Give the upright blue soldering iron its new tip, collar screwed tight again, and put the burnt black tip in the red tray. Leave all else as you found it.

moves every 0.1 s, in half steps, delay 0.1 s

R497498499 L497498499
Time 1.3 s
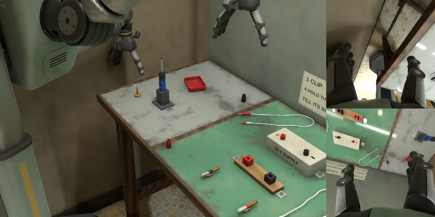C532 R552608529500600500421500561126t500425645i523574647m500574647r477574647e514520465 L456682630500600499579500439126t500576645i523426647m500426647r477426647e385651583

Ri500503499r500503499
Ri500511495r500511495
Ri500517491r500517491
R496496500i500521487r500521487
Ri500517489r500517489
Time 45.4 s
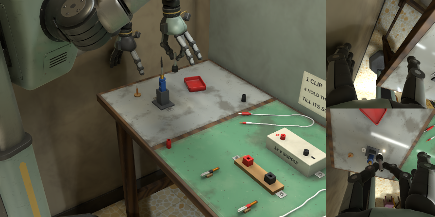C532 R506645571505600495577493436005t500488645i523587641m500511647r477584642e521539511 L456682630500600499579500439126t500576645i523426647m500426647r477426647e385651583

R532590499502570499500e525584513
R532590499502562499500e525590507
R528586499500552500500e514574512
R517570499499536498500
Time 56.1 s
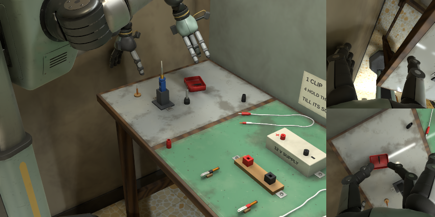C532 R525649602536593499515493401031t500475645i523602629m500524647r477602629e509551537 L456682630500600499579500439126t500576645i523426647m500426647r477426647e385651583

R445454484498502510500e483456496
R429472483497502512500e487472499
R417486479498500512500e484474503
R407496477498500512500e485480505
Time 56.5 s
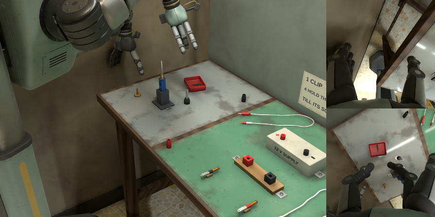C532 R513642599529596498514493401031t500475645i523602629m500524647r477602629e507544535 L455682630500600499579500439126t500576645i523426647m500426647r477426647e385651583

R399500474497500514500e488492507
R399502472497502514500e491498508
R399504474497502514500e481488511
R406506475497500514500e481490512
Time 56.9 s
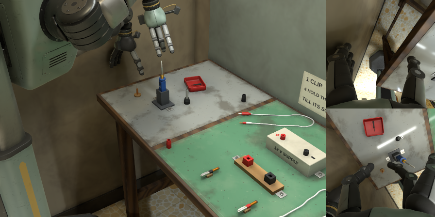C532 R489643593519598496514493401031t500475645i523602629m500524647r477602629e503539536 L455683630500600499579500439126t500576645i523426647m500426647r477426647e385651583

R414512476497500514500e490506513
R426526480497502514500
R441540484497502512500
R456554489498500512500
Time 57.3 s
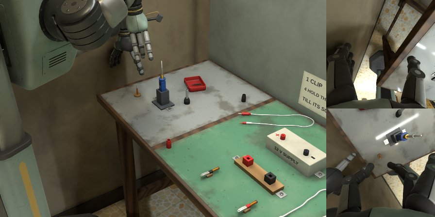C532 R472649589510599494514493401031t500475645i523602629m500524647r477602629e502542539 L455683630500600499579500439126t500576645i523426647m500426647r477426647e385651583

R470568491498500512500e512564519
R486584493500500509500e512572519
R497592497501500506500
R499578498500500504500
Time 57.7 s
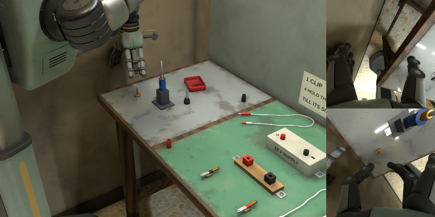C532 R468664588504600493515493401031t500475645i523602629m500524647r477602629e504552542 L455683630500600499579500439126t500576645i523426647m500426647r477426647e385651583

R499558498
R499532498501500502500
hold
hold
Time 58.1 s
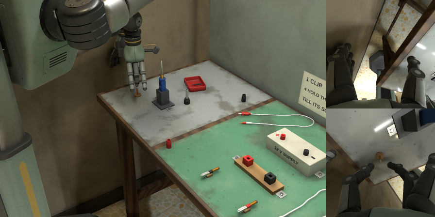C532 R468675588501600493515493401031t500475645i523602629m500524647r477602629e505562544 L455683630500600499579500439126t500576645i523426647m500426647r477426647e385651583

R499498498
hold
hold
R500514496t500504500m500496500
R499528494t500506500m500495500
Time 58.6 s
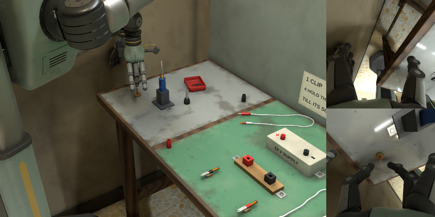C532 R468675588501600493515493401031t500475645i523602629m500524647r477602629e505562544 L455683630500600499579500439126t500576645i523426647m500426647r477426647e385651583

R500536496m500495500
R499536498t500506500m500495500
R499526498t500506500m500495500
R499516498t500505500m500495500
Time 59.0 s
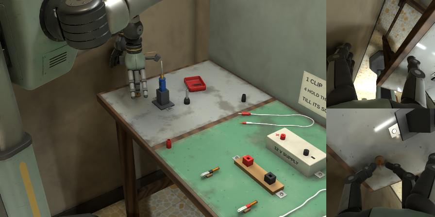C532 R468684588501600493515493401017t500482645i523602629m500517647r477602629e504568546 L455683630500600499579500439126t500576645i523426647m500426647r477426647e385651583

Rt500506500m500495500
Rt500505500m500495500
R497498499t500505500m500495500
Rt500505500m500495500
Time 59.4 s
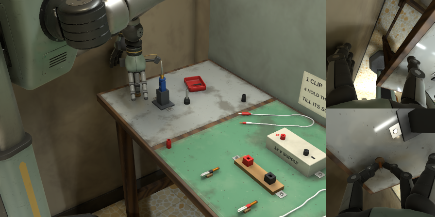C532 R468685588501600493515493401006t500488645i523602629m500512647r477602629e504568546 L455682630500600499579500439126t500576645i523426647m500426647r477426647e385651583

Rt500506500m500495500
Rt500502499m500497499
Rt500503498i500497503m500495497r500499501
Rt500502498i500494505r500498502
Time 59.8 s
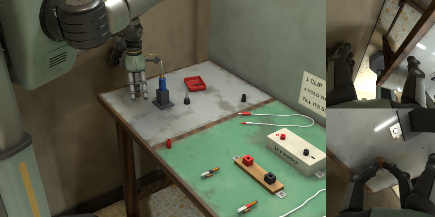C532 R468684588501600493515493401003t500489645i523602629m500510647r477602629e504568546 L455683630500600499579500439126t500576645i523426647m500426647r477426647e385651583

Rr500497503
Rm500496499r500496503
R499486498i500496503r500495504
R499464498
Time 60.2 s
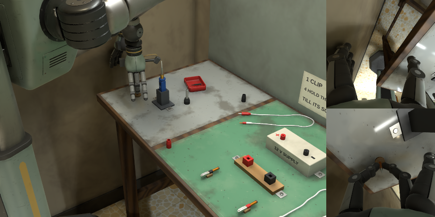C532 R468684588501600493515493401003t500489645i523597634m500510646r477599632e504569546 L455683630500600499579500439126t500576645i523426647m500426647r477426647e385651583

R501438497
R502416495i500498501r500497503
R512404488e510434474
R525406478
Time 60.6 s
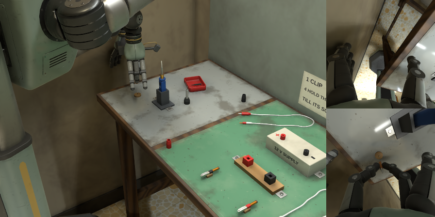C532 R469667587502600493515493401003t500489645i523593636m500510647r477595635e507556541 L455683630500600499579500439126t500576645i523426647m500426647r477426647e385651583

R541412469
R551420463
R556426458m500496498r500501499
R558428458
